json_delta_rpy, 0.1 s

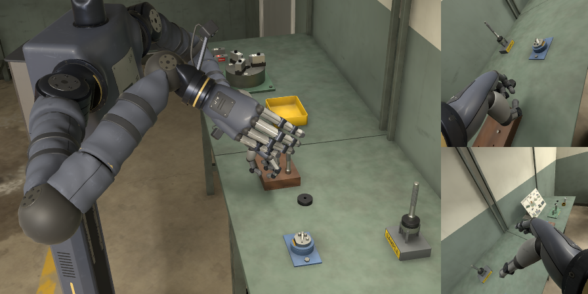R 509 -250 506, 63 50 -60, 64 -76 3, 96, tips 15 -12 123, 21 106 124, 4 106 125, -13 107 122, -28 104 102. L 410 187 75, 8 -4 -100, -94 32 -9, 6, tips 17 -32 106, 18 -62 108, 7 -44 74, -10 -40 66, -22 -39 60. Base. Camera 634 -1154 1023, -21 82 -53, 97 22 -5

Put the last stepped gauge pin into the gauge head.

{"left": {"position": {"x": -3.8, "y": 9.5, "z": -0.8}, "rotation": {"roll": -0.2, "pitch": 0.2, "yaw": 3.9}}}
